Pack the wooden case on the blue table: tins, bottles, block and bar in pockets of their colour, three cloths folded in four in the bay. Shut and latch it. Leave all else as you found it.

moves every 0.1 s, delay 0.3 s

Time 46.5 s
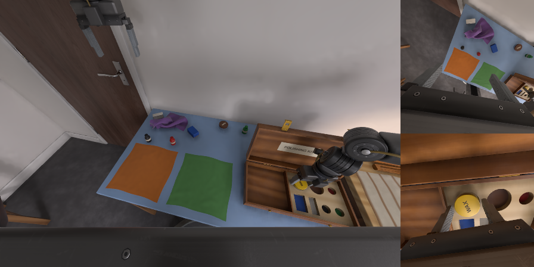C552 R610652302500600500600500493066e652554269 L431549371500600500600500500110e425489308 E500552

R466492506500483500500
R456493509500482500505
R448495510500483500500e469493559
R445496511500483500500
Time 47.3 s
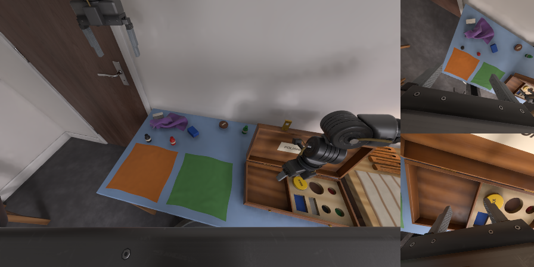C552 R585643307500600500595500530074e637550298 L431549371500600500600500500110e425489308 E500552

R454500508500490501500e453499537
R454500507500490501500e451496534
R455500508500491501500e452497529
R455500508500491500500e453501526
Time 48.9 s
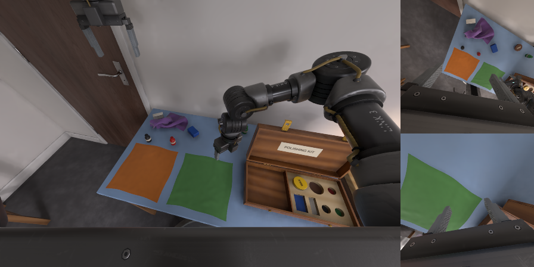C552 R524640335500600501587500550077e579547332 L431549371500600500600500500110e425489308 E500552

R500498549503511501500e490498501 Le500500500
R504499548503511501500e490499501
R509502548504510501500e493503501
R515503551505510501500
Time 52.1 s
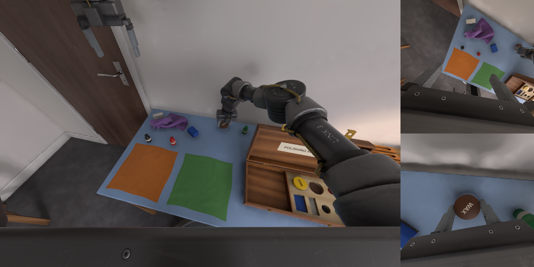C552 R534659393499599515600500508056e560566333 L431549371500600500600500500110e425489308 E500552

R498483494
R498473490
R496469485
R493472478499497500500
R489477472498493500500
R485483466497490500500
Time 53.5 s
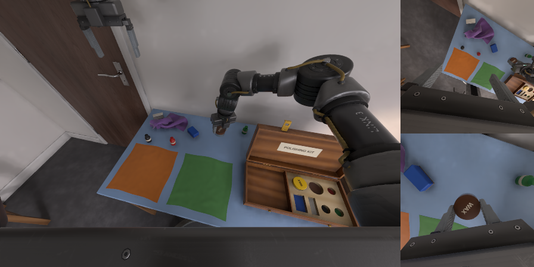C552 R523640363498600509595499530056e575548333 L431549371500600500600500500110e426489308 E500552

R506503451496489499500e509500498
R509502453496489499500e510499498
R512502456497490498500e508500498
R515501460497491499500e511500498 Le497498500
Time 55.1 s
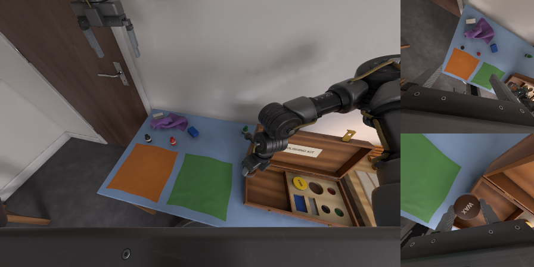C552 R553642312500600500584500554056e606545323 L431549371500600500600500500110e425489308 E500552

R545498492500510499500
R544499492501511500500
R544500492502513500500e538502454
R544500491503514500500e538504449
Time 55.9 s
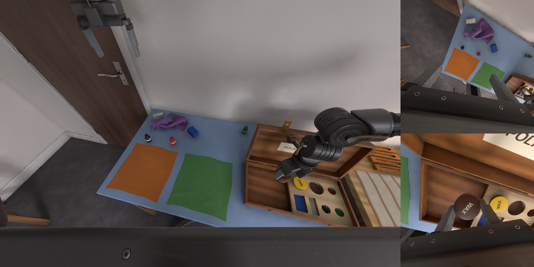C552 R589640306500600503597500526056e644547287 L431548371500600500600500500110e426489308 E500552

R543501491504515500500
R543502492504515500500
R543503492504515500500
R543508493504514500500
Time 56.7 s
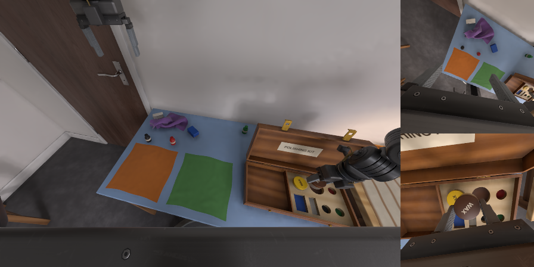C552 R622643300501599512599500487056e657556244 L431548371500600500600500500110e426489308 E500552

R501516500
R500509500
hold
hold
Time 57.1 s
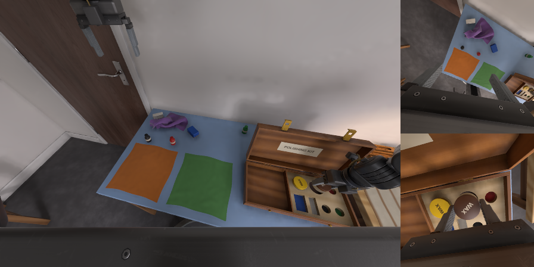C552 R628650299503599515598500480056e657557243 L431548371500600500600500500110e426488308 E500552

hold
hold
hold
hold
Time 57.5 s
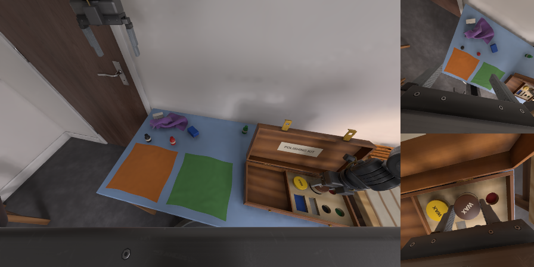C552 R628652299503599515598500480056e657557243 L431548371500600500600500500110e426489308 E500552

R499499500
hold
R499499501
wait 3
R500502499
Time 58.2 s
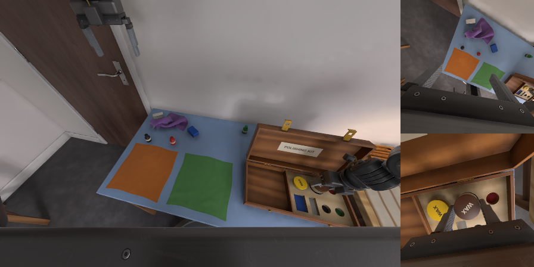C552 R628652299503599515598500480056e657557243 L431548371500600500600500500110e426489308 E500552

R500504499
R500505499
R500505500
R500505499
R500505499
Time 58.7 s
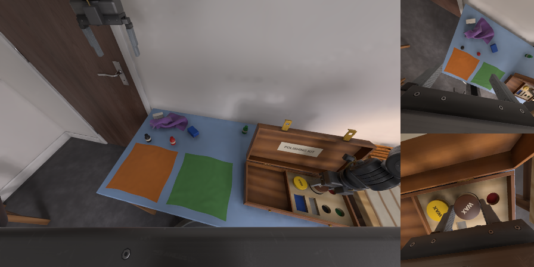C552 R628653299503599515598500480056e657557244 L431548371500600500600500500110e426489308 E500552

R500506500
R500506501
hold
hold
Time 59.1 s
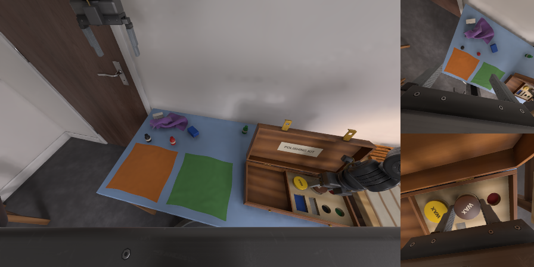C552 R628654299503599515598500480056e657557244 L431548371500600500600500500110e426489308 E500552

R500500500
hold
hold
R500500500500500500510
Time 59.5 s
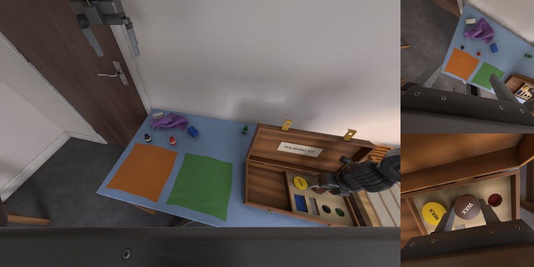C552 R628656299503599515598500480056e657557245 L431548371500600500600500500110e426489308 E500552

R500500500500500500507
hold
hold
hold
hold
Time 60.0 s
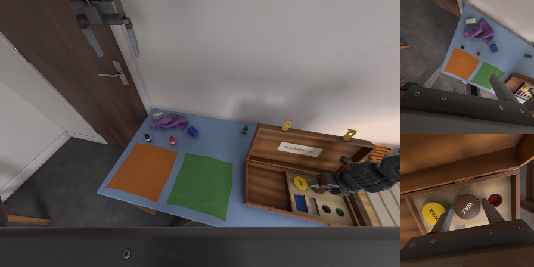C552 R628656299503599515598500480063e657557245 L431548371500600500600500500110e426489308 E500552

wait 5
R500500499
hold
hold
R500500500
hold
R500495500
R500486500499498500500
R499476500497497501500
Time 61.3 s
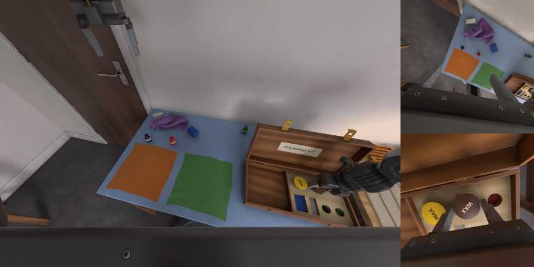C552 R628656299503599515598500480063e657557245 L431548371500600500600500500110e426489308 E500552

R497470500496496501500
R493473501496494501500
R489480502496490500500
R481488503496487499497
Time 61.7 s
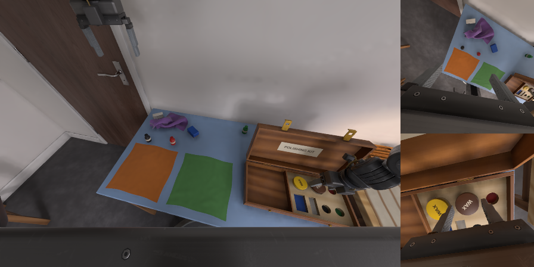C552 R628650299502599513598500482063e657556244 L431548371500600500600500500110e426489308 E500552

R472492506497486499500
R462494508497486500500
R454494509497486500496
R449495510497486500500
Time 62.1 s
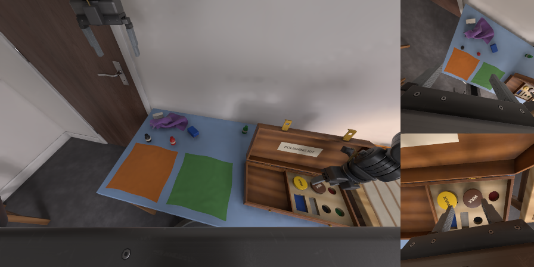C552 R623643299501600508600499495063e657555247 L431548371500600500600500500110e426489308 E500552

R446496510497486500500
R444497510497486500500
R443497510497486500500e465489571
R445498510498487500497e461487567
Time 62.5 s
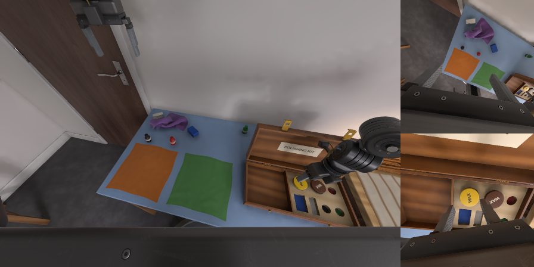C552 R606641303500600505599499514058e654552265 L431548371500600500600500500110e426488308 E500552

R448498510498487500500e458489561
R451500508498488500500e457496553
R454501508499488500500e457497547
R455502508500489501500
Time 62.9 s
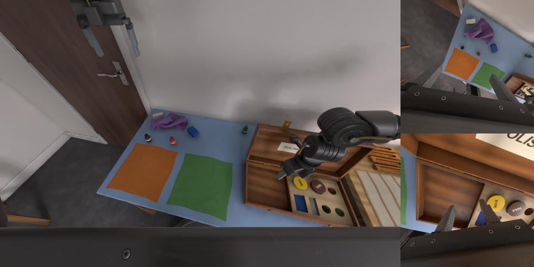C552 R582640307500600501594499533055e637548297 L431548371500600500600500500110e426489308 E500552

R454502508500490501500
R454502507500490501500e451492535
R455502507500490500500e447489533
R456501509500491500500
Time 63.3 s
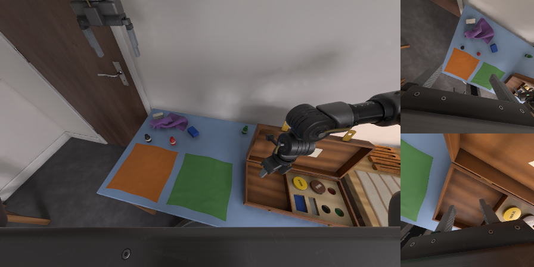C552 R565641310500600500588500547055e620548314 L431549371500600500600500500110e425489308 E500552

R457500510500493500500
R457499514
R458498518500499500500
R459498524500502500500
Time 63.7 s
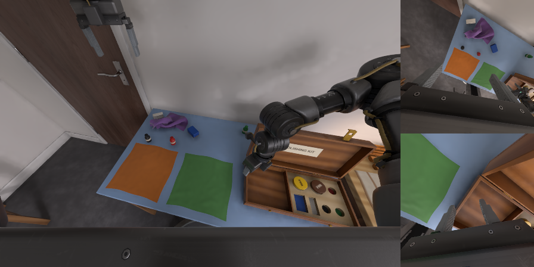C552 R548641313500600500582500557055e601545325 L431548371500600500600500500110e426489308 E500552

R461497528500503500500
R467497531500504501500e471496506
R474498533500506501500
R480499536501509501500
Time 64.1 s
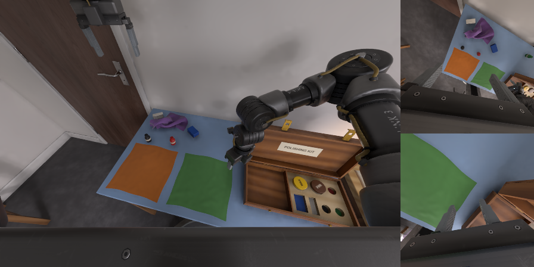C552 R534641320500600500582500557055e589545330 L431548371500600500600500500110e426489308 E500552

R483500539501513500500
R486500543500515500500
R488500546500517500500
R492500547500517500500e483500502
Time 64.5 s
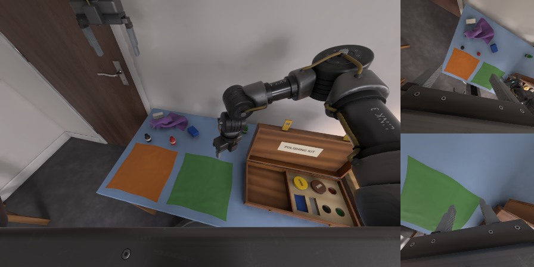C552 R524640333500600500587500549055e579544332 L431548371500600500600500500110e426488308 E500552

R495500547501517500500
R500500547501516500500
R506500545501515500500
R514501544501514500500
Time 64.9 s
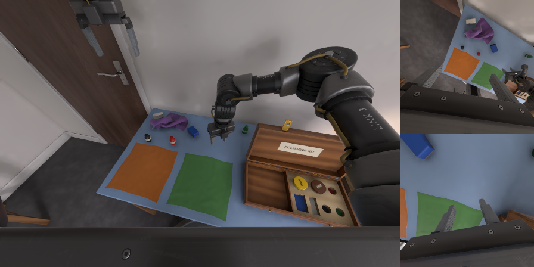C552 R520640353500600499597500526055e571545333 L431548371500600500600500500110e426488308 E500552

R523503543501514500500
R530505540500514500500
R534505536500514500500
R536504528501513500500
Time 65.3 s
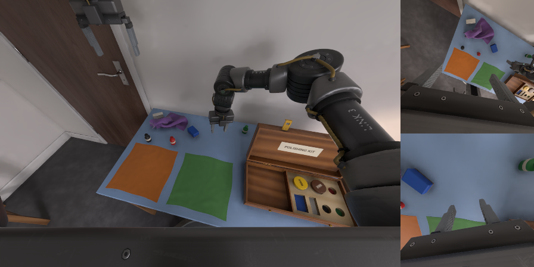C552 R523640367500600500600500509055e568546333 L431548371500600500600500500110e426488308 E500552

R537504519501511500500
R541505510501509500500
R548504505500507500500
R553504502500505500500
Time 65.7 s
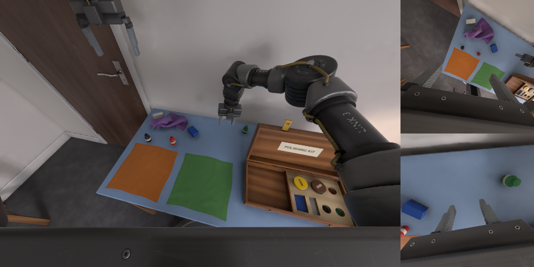C552 R537642381500600500599500490055e570551333 L431548371500600500600500500110e426488307 E500552

R553504500500505500500
R544508499500504499500
R531511499500504499500
R517518499e507510498
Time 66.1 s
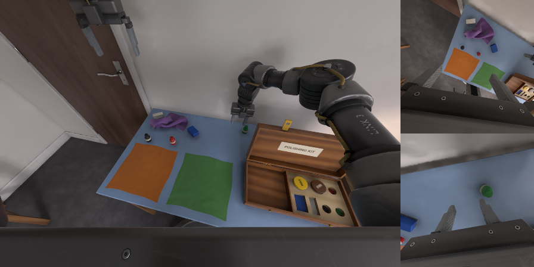C552 R553644382500600500598500483055e579552332 L431548371500600500600500500110e426488308 E500552

R509525499e502513499 Le497498500
R504528499
R502524500
R500517499
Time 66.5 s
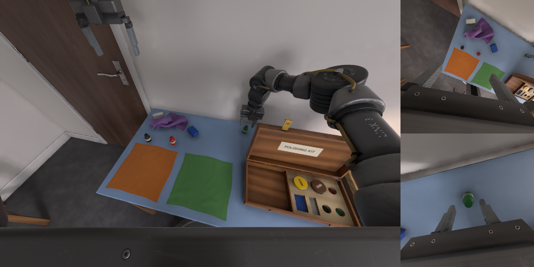C552 R565650382500600500598500478055e587555330 L431548371500600500600500500110e427488308 E500552

R500508500
hold
hold
R500499499500500500495
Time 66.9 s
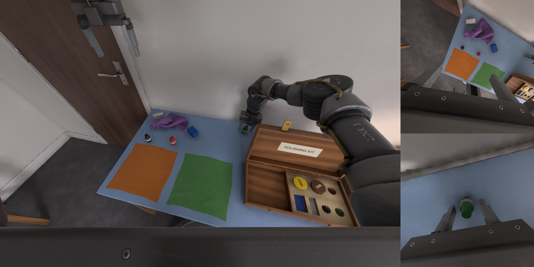C552 R565658382500600500598500478055e585561330 L431549371500600500600500500110e425489308 E500552

hold
hold
R500500500500500500495
hold
R500500500500500500495
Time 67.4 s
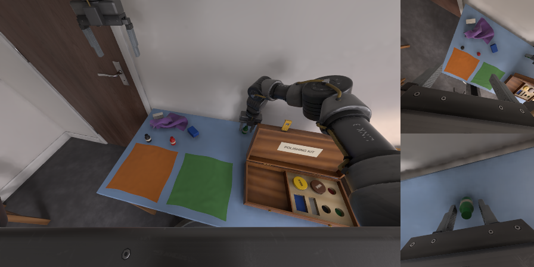C552 R565658382500600500598500478050e585561330 L431549371500600500600500500110e425489308 E500552

hold
R500500500500500500495
hold
R500500500500500500495
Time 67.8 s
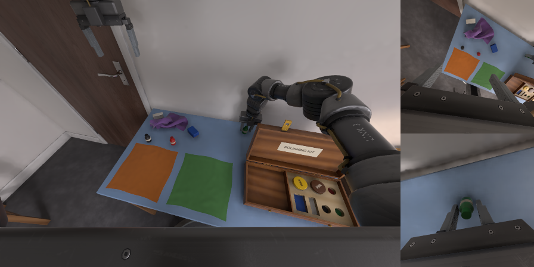C552 R565658382500600500598500478040e585561330 L431549371500600500600500500110e425489308 E500552

hold
R500499500500500500495
hold
hold
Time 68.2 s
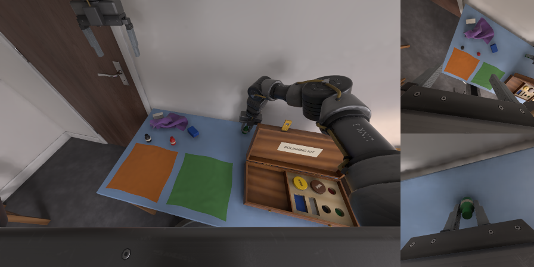C552 R565658382500600500598500478030e585561330 L431549371500600500600500500110e425489308 E500552

hold
R500500500500500500495
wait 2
R497491500
R495483500
R489476501
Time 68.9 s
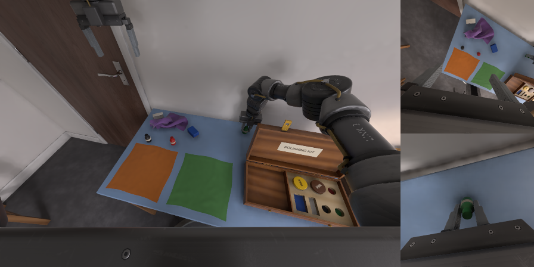C552 R565658382500600500598500478029e585561330 L431549371500600500600500500110e425489308 E500552

R483478500500499500500
R471481501500497500500
R461486501500495500500
R452490500500495500500e468494506
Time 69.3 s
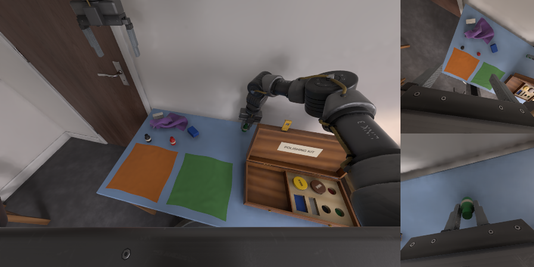C552 R562651382500600500598500479029e585556331 L431549371500600500600500500110e425489308 E500552

R450492498500495500500e466495504
R453494495500494500500e469496504
R458494492500492501500e476495502
R462495484500489501500
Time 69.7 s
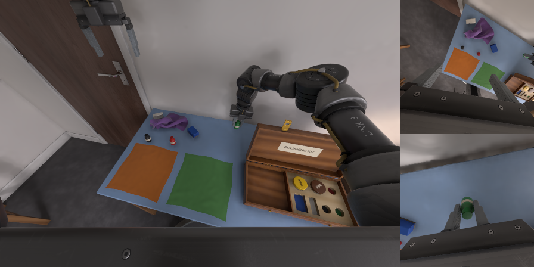C552 R545646382500600500599500485029e574554333 L431548371500600500600500500110e426488307 E500552

R464494476500487501500
R466496466500486500500
R468496460500486500500
R475496457500486500500
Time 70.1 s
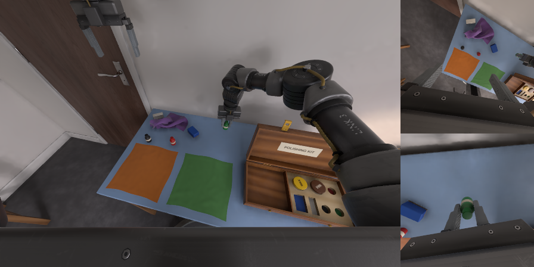C552 R530645377500600500600500498029e567552333 L431549371500600500600500500110e425489308 E500552

R483496457500486500500e507492499
R492497456499485500500
R498497454499484500500
R504498452499484500500
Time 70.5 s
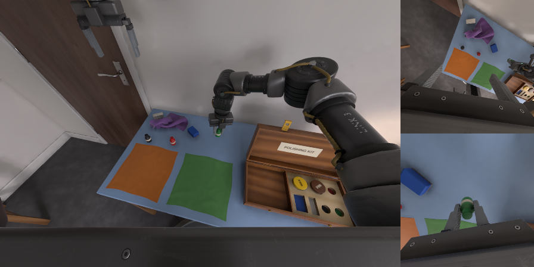C552 R521643363500600501599500514029e568551333 L431549371500600500600500500110e425489308 E500552

R508498452500484500500
R511498453500484500500e516496497
R514498455499484500500e516495497 Le500500500
R516498460499486500500e516495497
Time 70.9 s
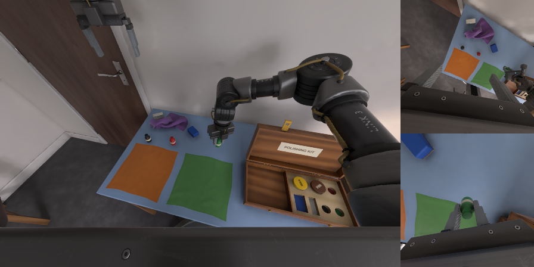C552 R521642344500600501593500537029e575548333 L431549371500600500600500500110e425489308 E500552

R519498463499489500500
R525498466499492500500
R532497468499495500500
R538497471500497500500
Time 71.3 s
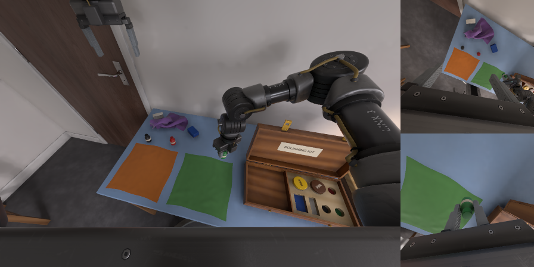C552 R526641330500600501585500552029e580547332 L431548371500600500600500500110e426488308 E500552

R541498473500498500500
R542499478500500500500
R542499483499503500500e541497482
R543499487499506500500
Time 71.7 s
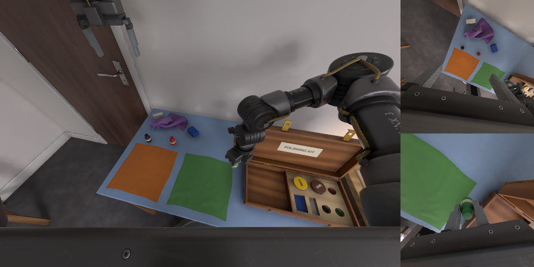C552 R540640316500600501582500558029e594546328 L431549371500600500600500500110e426489308 E500552

R544500489500508499500
R544500490500509500500
R545500490500509500500
R545500490500509500500
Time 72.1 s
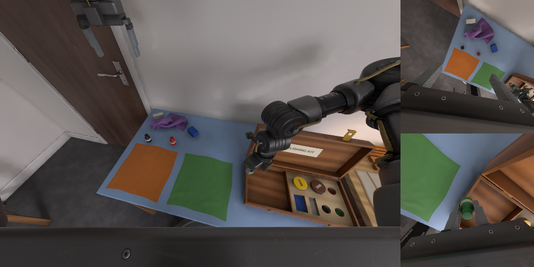C552 R556640311499600500585500553029e611546320 L431549371500600500600500500110e425489308 E500552

R545500490500509499500
R544500489500510499500
R544499488500511499500
R542500485500511500500e536500452
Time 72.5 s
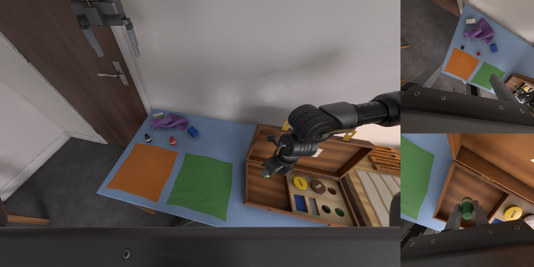C552 R573640307499600500591500542029e629547306 L431549371500600500600500500110e425489308 E500552

R542500484500512500500
R541500482500512500500
R541500481500512500500
R541500478500512500500
